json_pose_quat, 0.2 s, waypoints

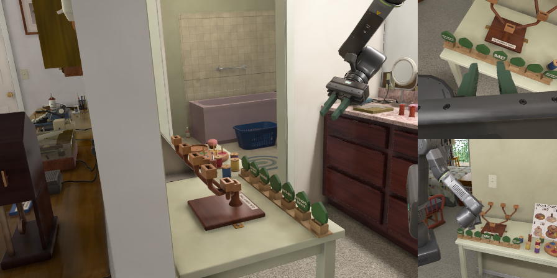R 377 -143 247, 40 70 -59, 91 -35 21, 27. Base. Camera 220 863 448, 47 -84 -26, -88 -47 -7
{"arm": {"position": [0.377, -0.143, 0.247], "rotation": [0.173, -0.709, -0.542, -0.417], "gripper": 0.027}, "base": [0.000, 0.000, 0.000]}

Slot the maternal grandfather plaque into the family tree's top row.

{"arm": {"position": [0.370, -0.112, 0.231], "rotation": [0.219, -0.655, -0.648, -0.322]}}
